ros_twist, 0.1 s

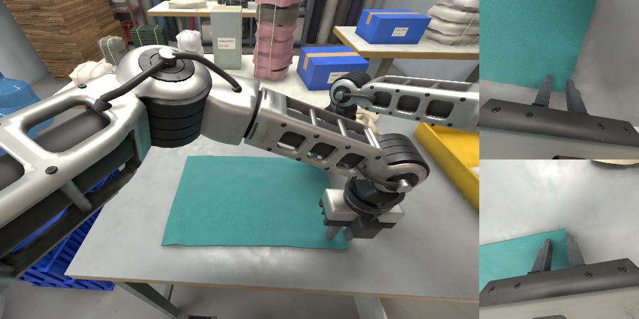R 520 -193 759, 0 2 -100, 0 -100 -2, 26. L 315 -189 760, 0 -2 -100, 0 -100 2, 25. Base. Head 3 46. Camera 121 4 1166, 70 4 -72, 5 -100 0

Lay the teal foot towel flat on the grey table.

right_twist: {linear: {x: 0.000, y: 0.000, z: -0.021}, angular: {x: 0.00, y: 0.00, z: 0.00}}
right_gripper: {position: 0.026}
left_twist: {linear: {x: 0.001, y: 0.001, z: -0.010}, angular: {x: 0.00, y: 0.00, z: 0.00}}
left_gripper: {position: 0.025}
cmd_vel: {linear: {x: 0.000, y: 0.000}, angular: {z: 0.00}}
head: {pan: 0.00, tilt: 0.00}
